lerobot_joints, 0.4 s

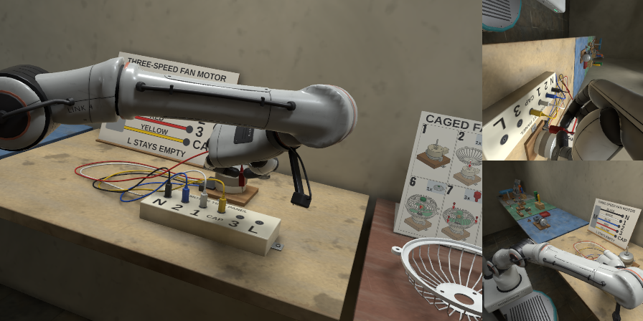R joints 62 52 39 -7 150 124, 550 -464 135, 78 17 -61, -25 97 -5, 0, tips 24 53 154, 26 81 156, 9 64 89, -14 61 80, -31 59 72. Torso joints 309. Base. Camera -211 -757 444, 88 35 -33, 40 -91 13
{"j1.pos": 62.0, "j2.pos": 51.9, "j3.pos": 38.7, "j4.pos": -7.0, "j5.pos": 150.5, "j6.pos": 123.6, "grip.pos": 0, "thumb_x.pos": 24.2, "thumb_y.pos": 53.1, "thumb_z.pos": 154.1, "index_x.pos": 25.9, "index_y.pos": 80.7, "index_z.pos": 156.4, "middle_x.pos": 9.2, "middle_y.pos": 63.9, "middle_z.pos": 88.9, "ring_x.pos": -14.2, "ring_y.pos": 60.8, "ring_z.pos": 79.6, "little_x.pos": -31.2, "little_y.pos": 59.4, "little_z.pos": 72.3, "t1.pos": 308.6, "forward.pos": 0.0, "left.pos": 0.0, "turn_left.pos": 0.0}

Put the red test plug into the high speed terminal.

{"j1.pos": 63.5, "j2.pos": 51.8, "j3.pos": 47.9, "j4.pos": 5.8, "j5.pos": 138.5, "j6.pos": 127.4, "grip.pos": 0, "thumb_x.pos": 27.3, "thumb_y.pos": 71.1, "thumb_z.pos": 145.0, "index_x.pos": 29.4, "index_y.pos": 62.8, "index_z.pos": 146.2, "middle_x.pos": 9.2, "middle_y.pos": 64.0, "middle_z.pos": 88.9, "ring_x.pos": -14.4, "ring_y.pos": 61.2, "ring_z.pos": 79.2, "little_x.pos": -30.2, "little_y.pos": 58.6, "little_z.pos": 72.2, "t1.pos": 308.7, "forward.pos": 0.0, "left.pos": 0.0, "turn_left.pos": 0.0}
